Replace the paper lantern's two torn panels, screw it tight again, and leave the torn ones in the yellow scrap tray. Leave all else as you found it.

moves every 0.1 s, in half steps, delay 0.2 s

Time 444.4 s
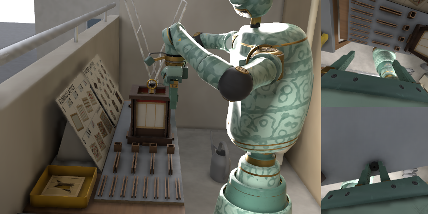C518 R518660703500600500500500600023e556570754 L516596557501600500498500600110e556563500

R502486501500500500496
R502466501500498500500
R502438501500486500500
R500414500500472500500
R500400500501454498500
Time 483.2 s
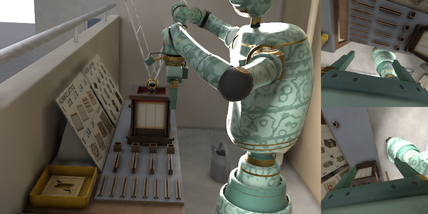C518 R525586690500600500600500498110e559542753 L516596557501600500498500600110e556563500

hold
hold
hold
hold
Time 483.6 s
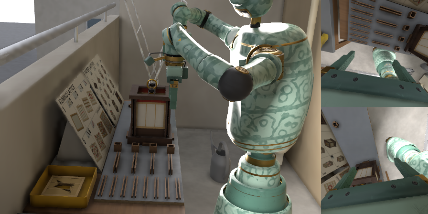C518 R525586690500600500600500498110e559542753 L516596557501600500498500600110e556563500

hold
hold
hold
hold
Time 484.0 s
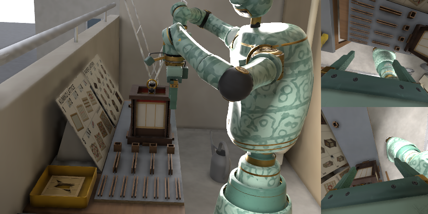C518 R525586690500600500600500498110e559542753 L516596557501600500498500600110e556563500

done
